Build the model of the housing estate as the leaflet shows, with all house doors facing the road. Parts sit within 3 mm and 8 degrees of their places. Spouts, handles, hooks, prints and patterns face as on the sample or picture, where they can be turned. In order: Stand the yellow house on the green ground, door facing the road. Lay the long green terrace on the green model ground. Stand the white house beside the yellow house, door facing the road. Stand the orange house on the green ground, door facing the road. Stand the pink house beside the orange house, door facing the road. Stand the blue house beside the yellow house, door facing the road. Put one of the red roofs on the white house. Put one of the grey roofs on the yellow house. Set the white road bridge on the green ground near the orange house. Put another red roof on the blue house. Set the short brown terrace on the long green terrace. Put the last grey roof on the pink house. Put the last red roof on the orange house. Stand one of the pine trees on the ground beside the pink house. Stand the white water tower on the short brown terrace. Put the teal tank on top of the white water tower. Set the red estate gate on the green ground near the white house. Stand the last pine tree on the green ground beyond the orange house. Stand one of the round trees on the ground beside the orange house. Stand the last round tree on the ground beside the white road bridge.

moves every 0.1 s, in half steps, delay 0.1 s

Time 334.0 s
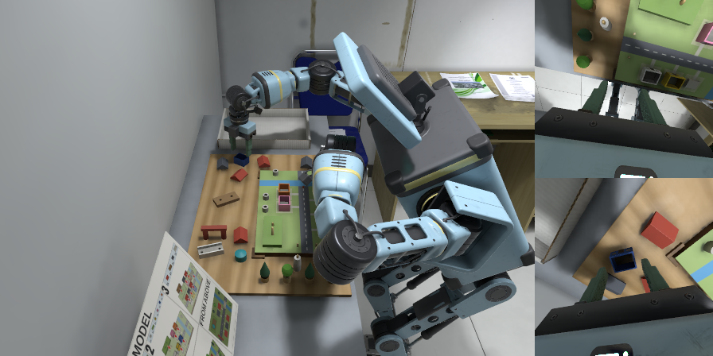C537 R472719587499600500581501441060e545659615 L541698475501600501502499600055e534651398

R500518500500498500500
R500534500500496500500
R500542500500496500500
R500536500500496500500
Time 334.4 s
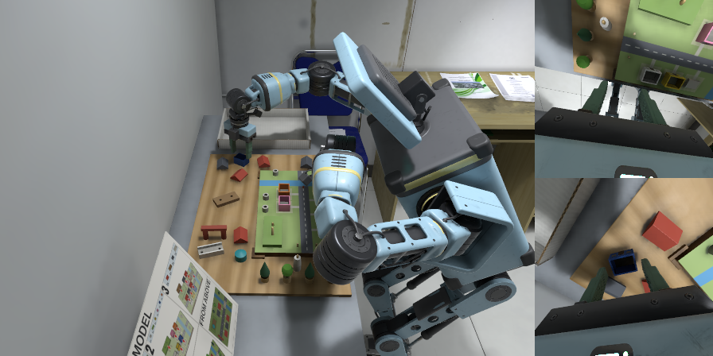C537 R472723587499600500582501442060e545661615 L541698475501600501502499600055e534651398

R500524500
R500512500
hold
hold
